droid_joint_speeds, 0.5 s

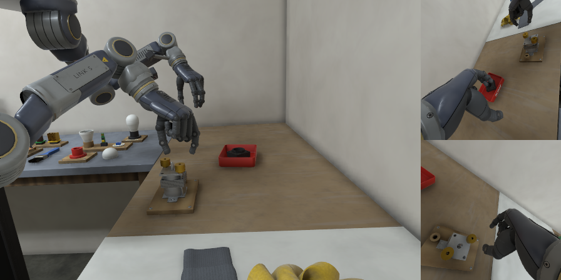R joints -24 46 -50 83 0 -98 65, 430 156 148, 0 -1 -100, 100 8 0, 28, tips 12 18 124, 15 78 125, 6 44 67, -10 41 59, -22 41 53. L joints 107 56 -60 92 85 -95 -52, 321 501 206, 0 0 -100, -88 48 0, 74, tips 15 -2 124, 24 -92 126, 6 -91 126, -10 -40 66, -21 -39 59. Torso joints 628. Base. Camera 692 -389 326, -31 91 -26, 95 30 -6

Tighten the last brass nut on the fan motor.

[0.51, 0.00, 0.08, 0.31, 0.15, -0.05, -0.45, 0.59, 0.000, 0.000, 0.000, 0.000, -0.001, 0.001, 0.000, 0.000, 0.009, 0.000, -0.002, 0.011, -0.001, -0.001, 0.007, 0.00, 0.00, 0.00, 0.00, 0.00, 0.00, 0.00, 0.23, 0.000, 0.000, 0.000, 0.000, 0.000, 0.000, 0.000, 0.000, 0.000, 0.000, 0.000, 0.000, 0.000, 0.000, 0.000, -0.001, 0.000, 0.000, 0.000]
